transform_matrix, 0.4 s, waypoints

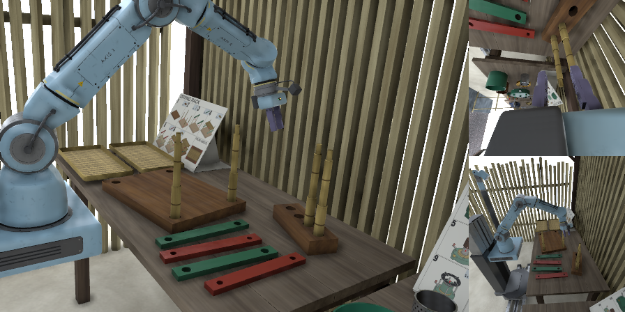R 657 -110 1071, 15 -31 -94, 89 45 -1, 34. Base. Camera -93 -967 1308, 56 78 -28, 82 -57 8
matrix: -0.421 0.895 0.148 0.657 0.840 0.447 -0.307 -0.110 -0.341 -0.005 -0.940 1.071; gripper: 0.034
base: 0.000 0.000 0.000

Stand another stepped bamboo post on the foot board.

matrix: -0.556 0.807 0.199 0.741 0.758 0.590 -0.278 -0.178 -0.342 -0.003 -0.940 1.051
